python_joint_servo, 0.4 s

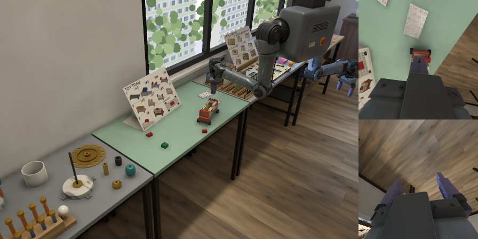R joints -3 -3 96 98 32 -96 -23, -55 -603 77, 0 0 -100, -97 26 0, 94. L joints -3 -9 16 110 -27 -106 -56, 394 278 143, 0 0 -100, -91 -41 0, 4. Torso joints 563. Base. Camera -943 1493 1080, 69 -48 -54, -57 -82 0
right.servo_j([-0.044, -0.055, 1.674, 1.704, 0.562, -1.668, -0.400])
right.gripper.move(0.094)
left.servo_j([-0.055, -0.151, 0.283, 1.923, -0.479, -1.857, -0.977])
left.gripper.move(0.004)
torso.move(0.563)
base.move(0.000, 0.000, 0.000)

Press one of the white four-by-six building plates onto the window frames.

left.servo_j([-0.041, -0.137, 0.252, 1.883, -0.484, -1.836, -0.962])
left.gripper.move(0.040)
